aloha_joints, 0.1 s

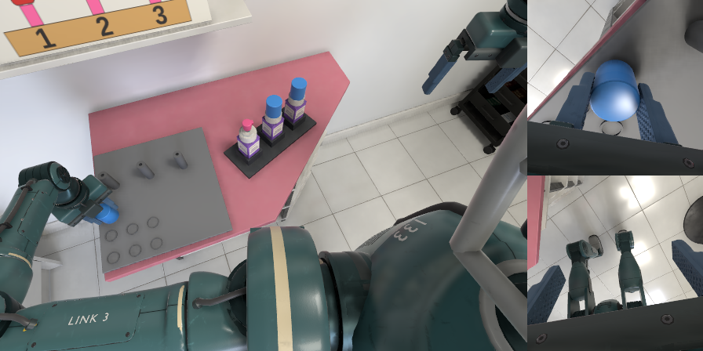R joints 128 38 -100 104 -57 97 -115, 392 -140 357, 0 0 -100, 0 -100 0, 110. L joints 69 99 -95 82 97 -65 32, 281 640 39, 1 -1 -100, 77 -64 1, 42. Torso joints 367. Base. Camera 54 235 705, 44 -2 -90, -4 -100 1
[1.207, 1.720, -1.654, 1.438, 1.699, -1.135, 0.562, 0.38, 2.242, 0.657, -1.743, 1.813, -1.001, 1.685, -1.999, 1.00, 0.367, 0.000, 0.000, 0.000]

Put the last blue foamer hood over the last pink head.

[1.223, 1.742, -1.599, 1.507, 1.665, -1.199, 0.622, 0.29, 2.242, 0.658, -1.743, 1.814, -1.001, 1.685, -1.999, 1.00, 0.367, 0.000, 0.000, 0.000]
